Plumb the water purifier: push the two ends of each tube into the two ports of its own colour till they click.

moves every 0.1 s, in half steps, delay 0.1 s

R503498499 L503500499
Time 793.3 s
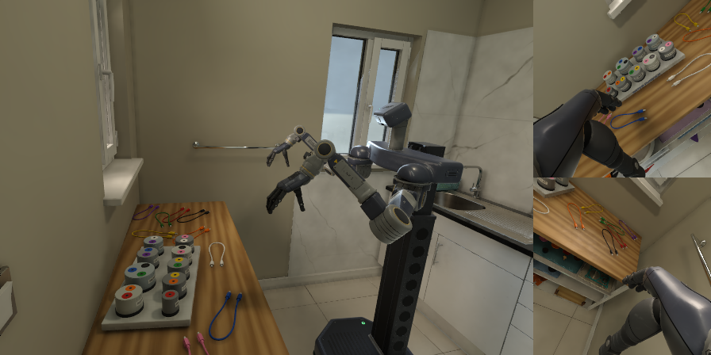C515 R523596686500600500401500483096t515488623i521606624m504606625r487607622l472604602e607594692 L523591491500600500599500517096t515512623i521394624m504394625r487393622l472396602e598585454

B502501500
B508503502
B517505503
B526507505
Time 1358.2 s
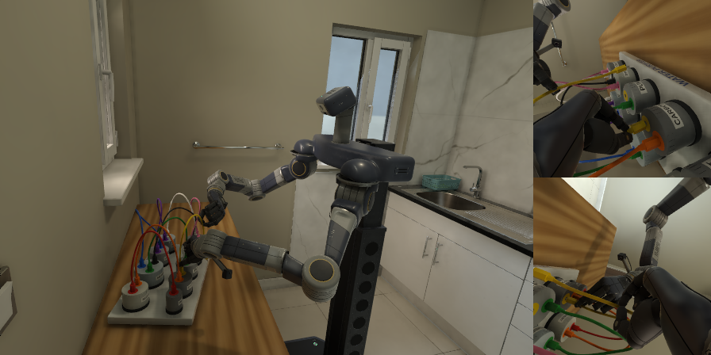C515 R450613494444547431578500437000t517539607i519553609m507545563r490543555l478542551e492613605 L438638472423562511481495402000t513462625i516446626m507455563r490457556l478458551e541608414

L497542485
L497540477
hold
hold
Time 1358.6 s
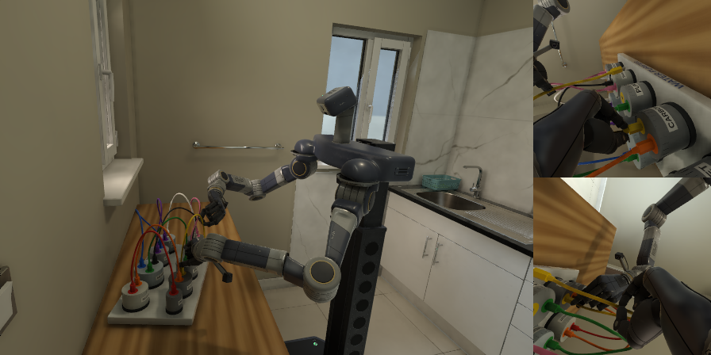C515 R450613495444547431578500437000t517539607i519553609m507545563r490543555l478542551e493613605 L438640471423562513480496402000t507458623i516443627m507455563r490457556l478458551e542610415

hold
L496536484
L497526489
L498514496
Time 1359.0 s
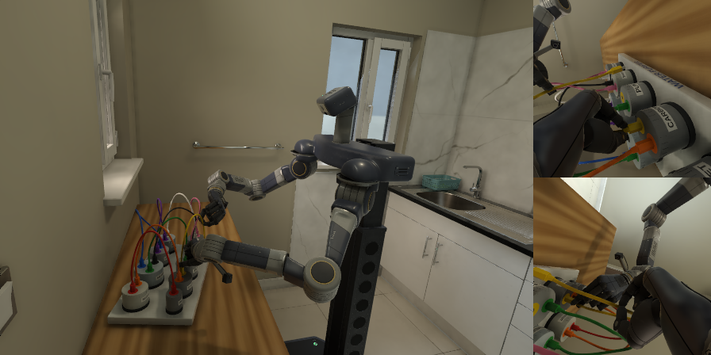C515 R450613495444547431578500437000t517539607i519553609m507545563r490543555l478542551e492613605 L438640471423562513480496402000t507457623i516442627m507455563r490457556l478458551e542610415

L499502502t510478491i506532486
L500494507
L501492505
L502494504
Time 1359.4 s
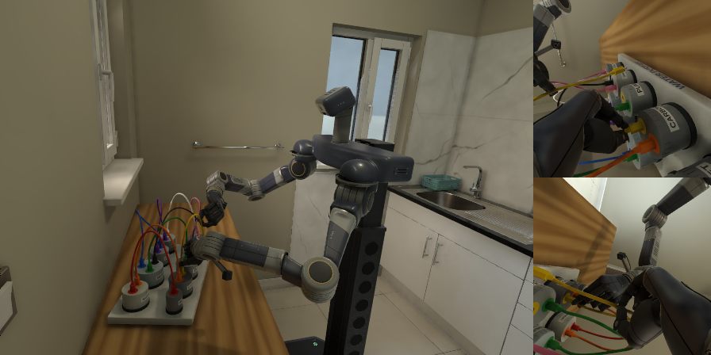C515 R449613494445547431578500437000t517539607i519553609m507545563r490543555l478542551e492613605 L438639472424564512481495402000t508458623i516443627m507455563r490457556l478458551e541608414

hold
hold
hold
hold
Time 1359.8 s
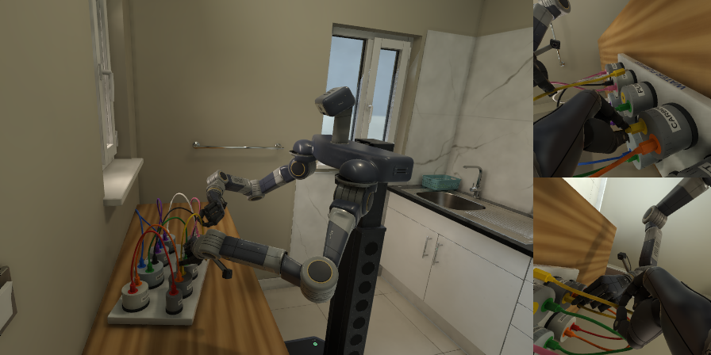C515 R449613494444547431578500437000t517539607i519553609m507545563r490543555l478542551e492613605 L438639472424565511481495402000t508458623i516443627m507455563r490457556l478458551e541608414

L502494504
hold
hold
hold
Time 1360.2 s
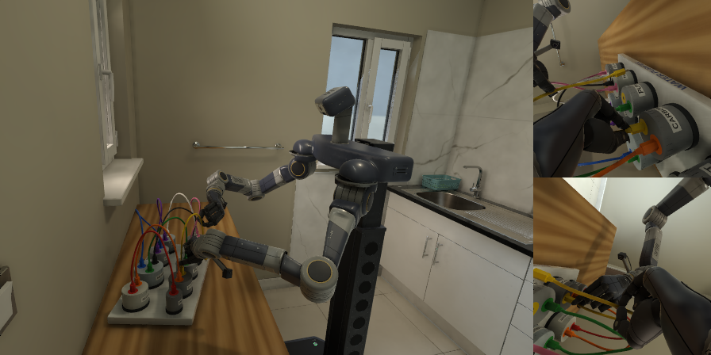C515 R449613494444547431578500437000t517539607i519553609m507545563r490543555l478542551e493613605 L438639472425565511481495402000t508458624i517444627m507455563r490457556l478458551e541608414

Lt509481492i504527488m500500501l500500501
Lt507496497i501511495m500501505r500500503
Lt507512500i499493498m500502508r500503505l501502505
Lt507518501i498485499m500500507r500502505l501503507
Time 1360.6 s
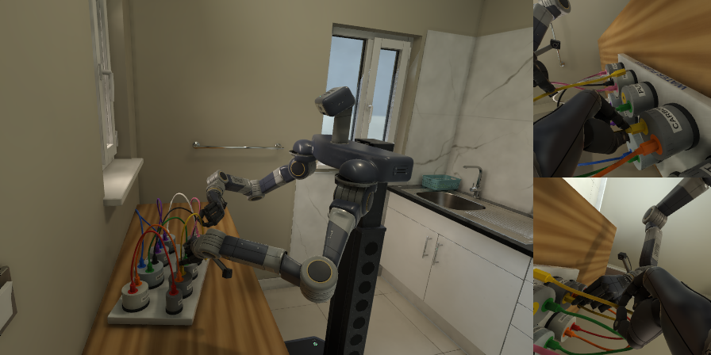C515 R449613494444547431578500437000t517539607i519553609m507545563r490543555l478542551e493613605 L438639472424565511481495402000t508459623i517444627m507455564r490457557l478458551e541608414

Lt504518501i498484499m500499505r500501503l501502506
Lt501511501i499489500m500499503r500500502l500501504
Lt500503500i500498500r500500502
Lm500500502r500500502
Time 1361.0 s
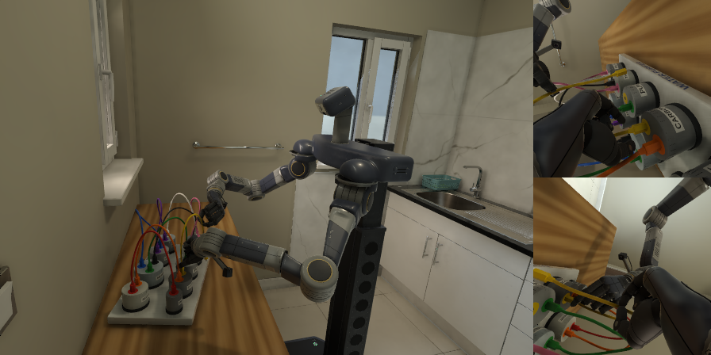C515 R449613494444547431578500437000t517539607i519553609m507545563r490543555l478542551e493613605 L438638472424564511481495402020t515478624i515429625m507456572r490459562l479461558e541608414

L517496498r500500502e509494492
L544486495t500499500m500501501r500500502
R504496498502506497500 L570478490m500501501r500500502
R504492489505516491500 L592474488e576504472
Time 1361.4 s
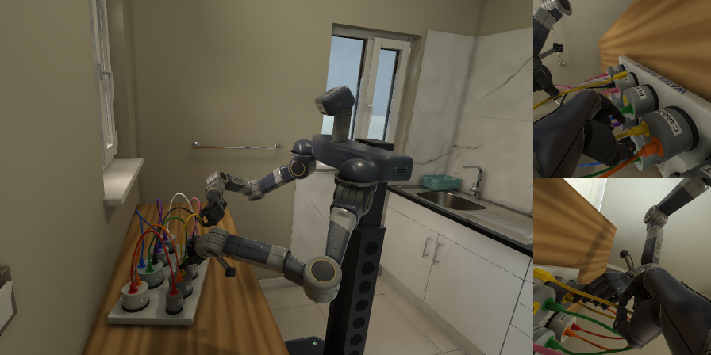C515 R449613494444547432577500437000t517539607i519553609m507545563r490543555l478542551e492612605 L444636472424564511481494402018t515476624i515430626m507456574r490460565l479461559e548607410

R504486477510528487500 L599468492501498498500e579496471
R505482471512536484500 L598464499502496492500e570486475
R502480469511542481500t502516490i503485489 L584456514504490481500
R502480469512544479500t502515491i503486490 L563446534505482471500
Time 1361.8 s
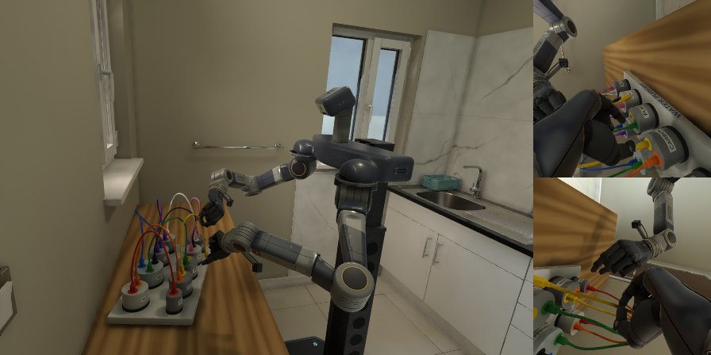C515 R449611490438556446565498424000t517539607i519553609m507545563r490543555l478542551e487605605 L462630470425566510482496402018t515476624i515430626m507457574r490460566l479461559e561606406

R500480468512544479500t502516490i503485489 L547440550506478462500
R500480468512544479500 L539440557509476457500
R500482472509542480500t502515491i503486490 L533442556508474458500e436422491
R500484477507534483500t502516490i503485489 L529448549508476463500e441428498
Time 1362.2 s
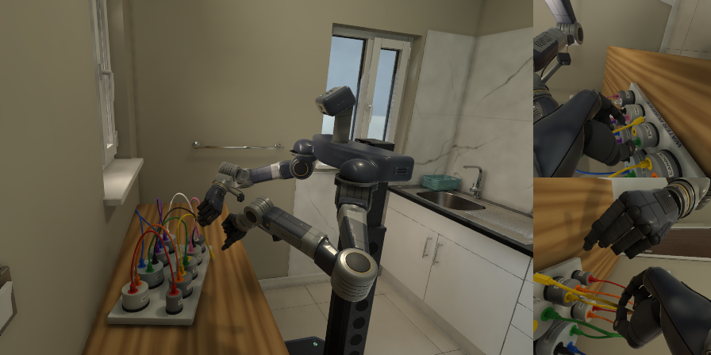C515 R448607484434570473537498407000t518539608i519553609m507545563r490543555l478542551e477594594 L475619479444583503497502400018t515476624i515430626m507457574r490460566l479461559e556593401

R502488485506522490500t502515491i503486490 L521462535506484473500
R503494495503510495500 L511482518
L504494505501498498500
hold
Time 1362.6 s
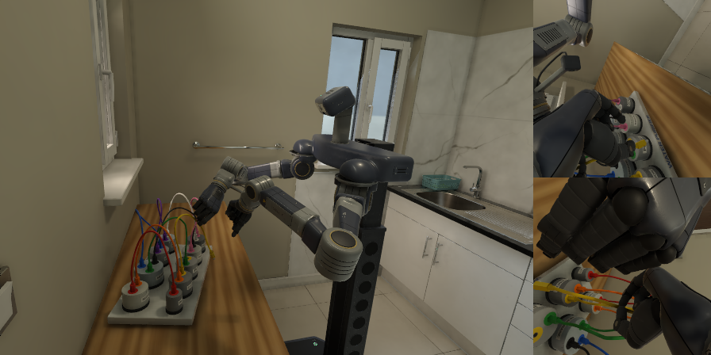C515 R448605481437576488519500402000t517539608i519553609m507545563r490543555l478542551e473589586 L480611486461592501510505401018t515476624i515430626m507457574r490460566l479461559e547582401

hold
hold
hold
hold
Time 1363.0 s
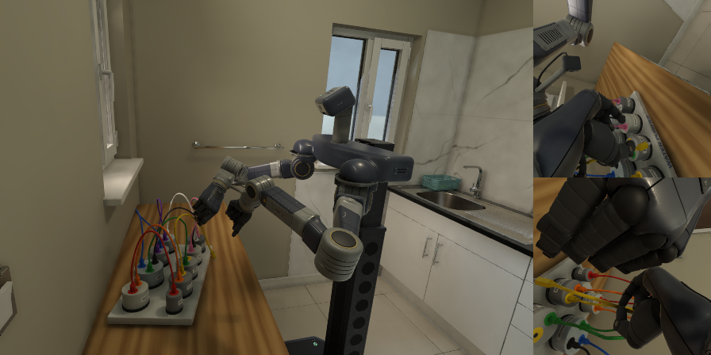C515 R448605481437577488519500402000t517539608i519553609m507545563r490543555l478542551e474589586 L480611486460592501510505401018t515476624i515430626m507457574r490460566l479461559e547582401

L500504500
hold
hold
hold
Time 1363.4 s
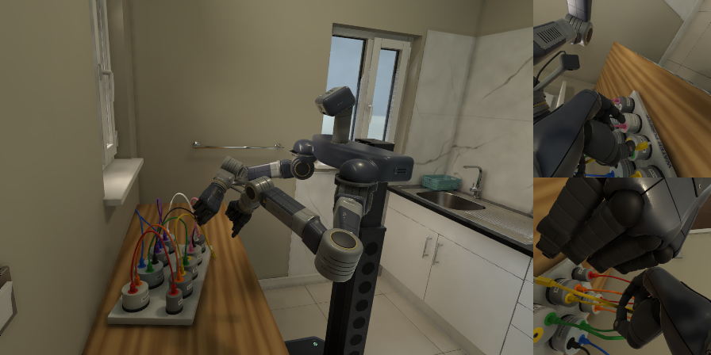C515 R448605481437577487520500402000t517539608i519553609m507545563r490543555l478542551e474589586 L479612485460592500510505401018t515476624i515430626m507457574r490460566l479461559e547583401

L488514500502498508500t500504500i500496500
L475530499504498516500
L468540495504498521500t500504500
L462544494503498523500
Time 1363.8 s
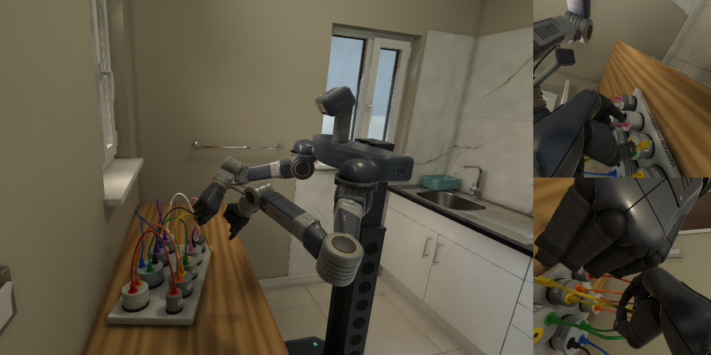C515 R448605481437577487520500402000t517539608i519553609m507545563r490543555l478542551e474589586 L475616485453588502511508401023t515479624i515427626m507457574r490460566l479461559e550590402

L461544496503498523500e516546509
L463542497504498521500e515544511
L467536497503498515500e506538513
L470528499501500510500e497526512
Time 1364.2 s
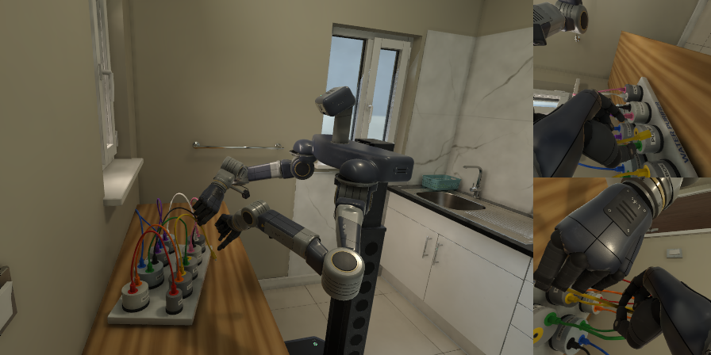C515 R448606481437577487520500402000t517539608i519553609m507545563r490543555l478542551e474589586 L466626484440580504511513401024t515480624i515426626m507457574r490460566l479461559e552599404

L471524502e490518510
L474520501501500503500e485512510
L484510500
hold
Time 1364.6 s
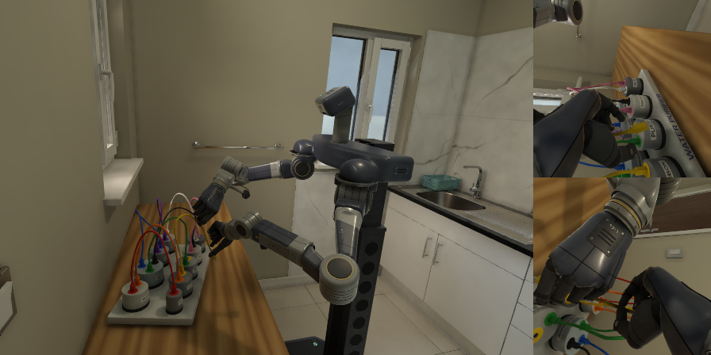C515 R448606481437577487520500402000t517539608i519553609m507545563r490543555l478542551e474589586 L460631484437578504510514402024t515480624i515426626m507457574r490460566l479461559e550602406

hold
L503498502
hold
hold
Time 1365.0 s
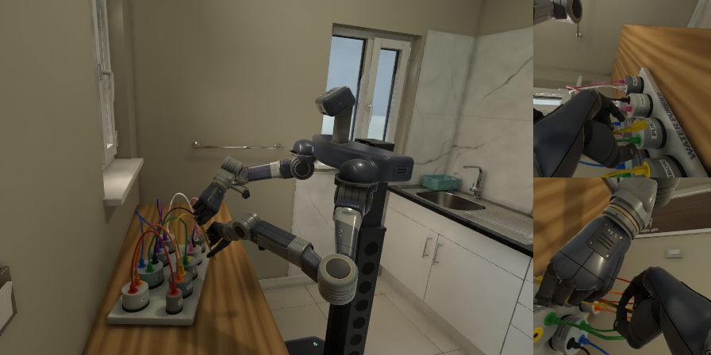C515 R448605481437577487520500402000t517539608i519553609m507545563r490543555l478542551e474589586 L459631484437578504510514402024t515480624i515426626m507457574r490460566l479461559e550602406

Lt500495500i500505500
L502498501
Lt500495500i500505500
Lt500496500i500506500
Lt500496500i500506500
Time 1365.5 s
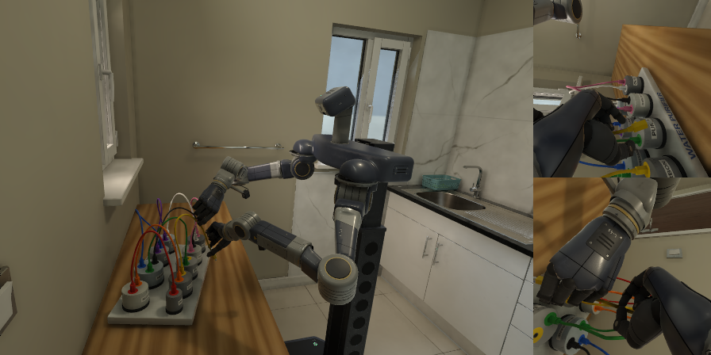C515 R448605481437577487520500402000t517539608i519553609m507545563r490543555l478542551e474589586 L459631484437578504510514402017t515475624i515431626m507457574r490460566l479461559e550602406

Li500506500
Lt500496500i500506500
Li500506500
Lt500496500i501506500
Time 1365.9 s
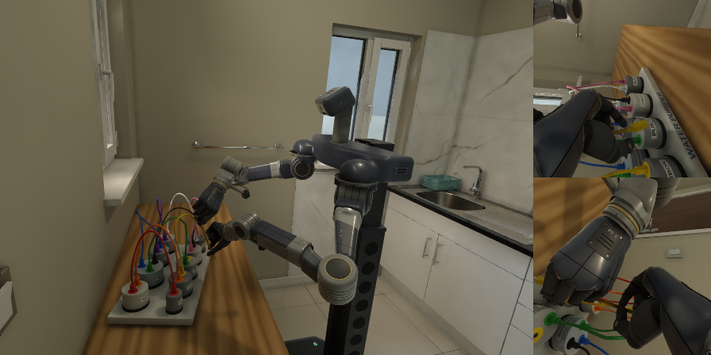C515 R448605481437577487520500402000t517539608i519553609m507545563r490543555l478542551e474589586 L459631484437578504510514402009t515471624i515438626m507457574r490460566l479461559e550602406

Lt500496500i501506500
Lt500496500i501506500
Lt499496500i500506500
Lt499496500i500505499
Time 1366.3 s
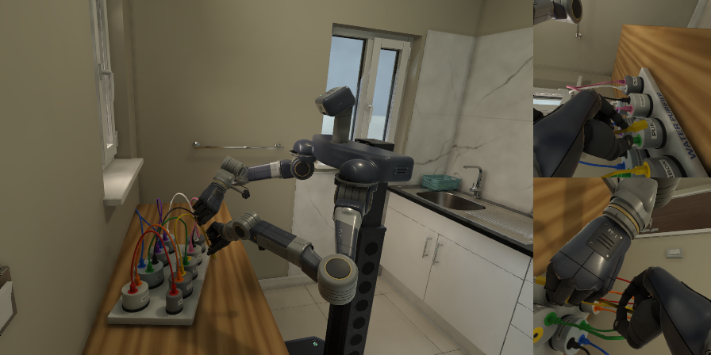C515 R448605481437577487520500402000t517539608i519553609m507545563r490543555l478542551e474589586 L459631484437578504510514402001t516467624i516445626m507457574r490460566l479461559e550602406

Lt500496500i501506498
Lt500495500i501505499
Lt500495500
Lt500494500
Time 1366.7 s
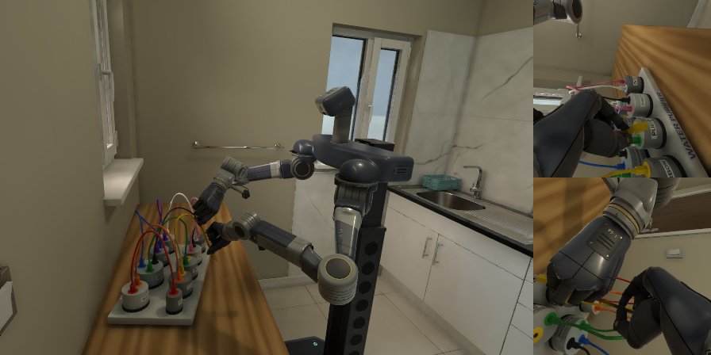C515 R448606481437577487520500402000t517539608i519553609m507545563r490543555l478542551e474589586 L459631484437578504510514402000t515464625i517449625m507457574r490460566l479461559e550602406

Lt500496499i500503499
Lt501490497i501508497m500500499r500500499
Lt501486495i502513495m500500497r500500497l501500497
hold
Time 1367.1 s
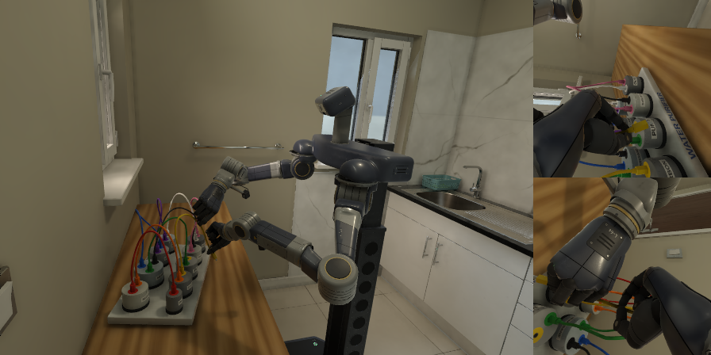C515 R448606481437577487520500402000t517539608i519553609m507545563r490543555l478542551e474589586 L459630484437578504510514402000t515462625i517449626m507457574r490460565l479461559e550602406

Lm500500497r500500497
Lm500500497r500500497l501500497
Lm500500497
Lm500500497r500500497
Lm500500497r500499497l500500498
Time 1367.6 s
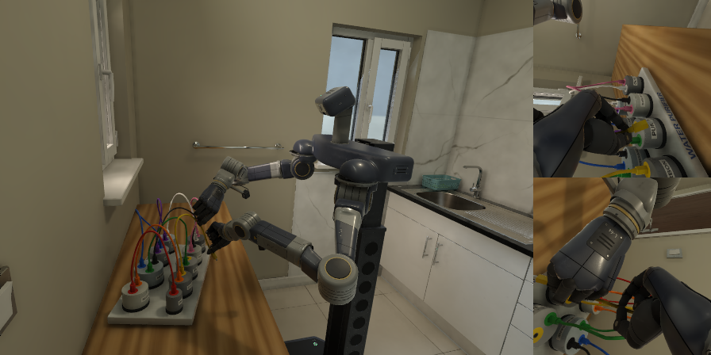C515 R448606481437577487520500402000t517539608i519553609m507545563r490543555l478542551e474589586 L459631484437578504510514402000t515462625i517449625m507457568r490460560l479461554e550602406

Lm500500497
Lm500500497r500499497l500499498
Lm500500497
Lm500499498r500499498
Lm500499498l500499499
Lr499499499
Lm500499499r499499499
Ll500499500
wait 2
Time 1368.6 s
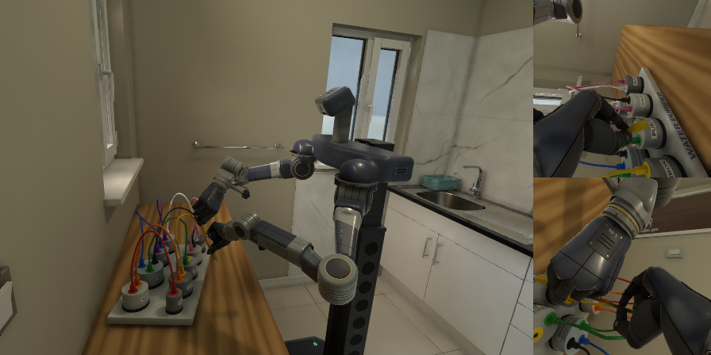C515 R448606481437577487520500402000t517539608i519553609m507545563r490543555l478542551e474589586 L459631484437578504510514402000t515462625i517449625m507455563r490457556l478458551e550602406

Rt502512492i503488491m500500501r500499501l500500501 Lr500499500
Rt501503496i501499496m500501503l501499503
Rt500492499i499511498m499499508r500496506l501498507
Rt500487501i498515499m499499510r500498509l500498505
Rt500485502i498515500l500499503
Rt500492501i499507500m500499504r500500505l500500502
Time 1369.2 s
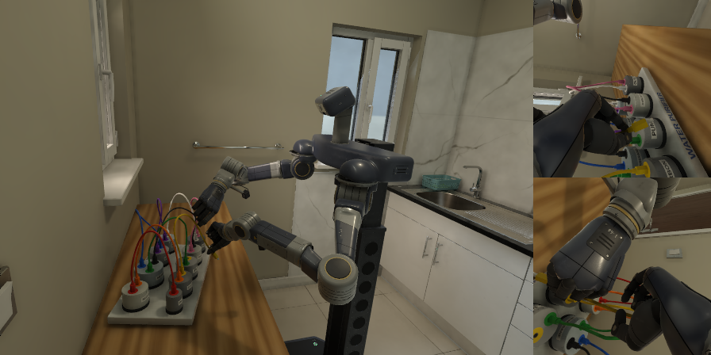C515 R448605481437577487520500402012t517528607i517566608m506544572r490540564l478539557e474589586 L459631484437578504510514401000t515462625i517449625m507455563r490457556l478458551e550602406

Rt500498499i500502500m500500502
hold
R510488503l501500502
R526470508
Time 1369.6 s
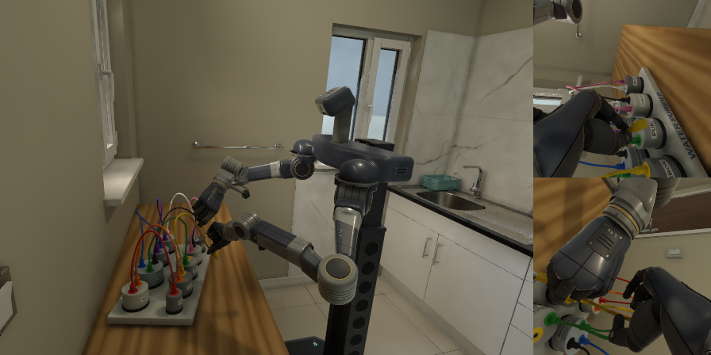C515 R448605481437577488519500402015t517526607i517569608m506544574r490540566l478539558e474589586 L459631484437578504510514402000t515462625i517449625m507455563r490457556l478458551e550602406

R528462528e499478518
R512470555e507486543
R495488578499500502500e521508572 L493498508498504508500
R482508587499498506500 L476496518492510521500
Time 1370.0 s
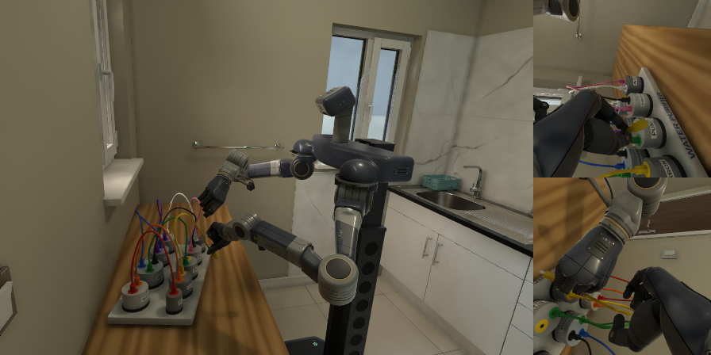C515 R451599491436576487520500402015t517526606i517569608m506544574r490540566l479539560e475587595 L459630484436576505509514401000t515462625i517449625m507455563r490457556l478458551e550602407

R478534582496494514500 L459496527487518534500
R479560573493488524500 L447496532486524545500
R483574566490486529500 L442498533486524545500
R486578561490484533500e604578576 L441502535488520537500
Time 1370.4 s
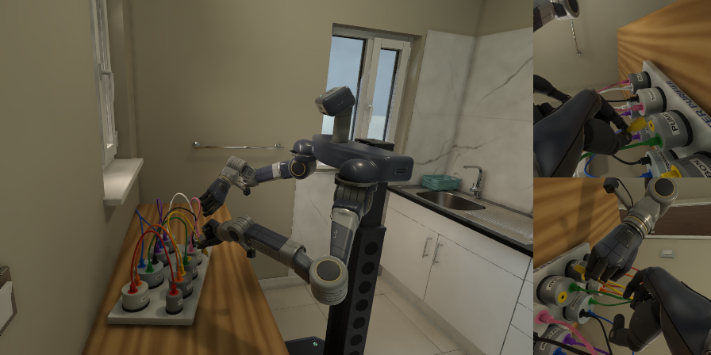C515 R447608506428567480526499403015t517526606i517569608m506544574r490540566l479539560e485597609 L449629490419558509493506400000t515462625i517449625m507455563r490457556l478458551e546606410

R488572553491486532500e599554564 L444506533492514526500
R490560545494488527500e580532549 L451512529
R492540530496492519500 L466512519500502504500
R495518513 L486506508
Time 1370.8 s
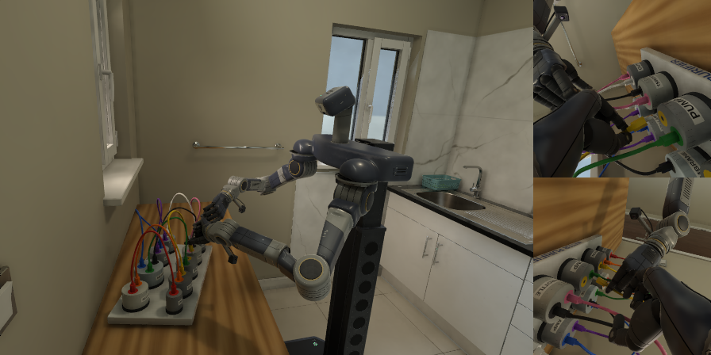C515 R444622516418549469535500406015t517526606i517569608m506544574r490540566l479539560e506610622 L436631497412546514484499401000t515462625i517449625m507455563r490457556l478458551e538609417

hold
hold
R504498500500500500500
hold
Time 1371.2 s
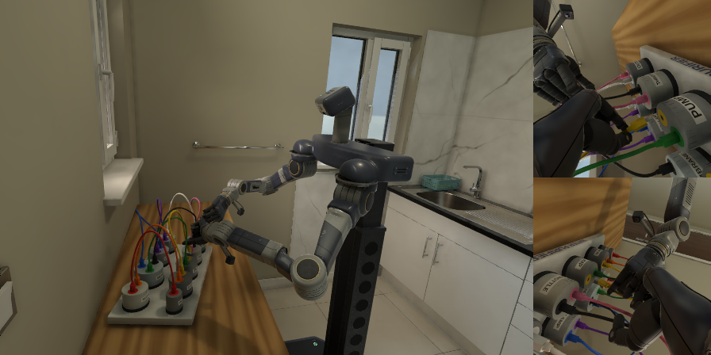C515 R443623517418547469536500407015t517526606i517569608m506544574r490540566l479539560e509611624 L435631497412546514484499401000t515462625i517449625m507455563r490457556l478458551e536610419

hold
hold
hold
R503500495 L504498498
hold
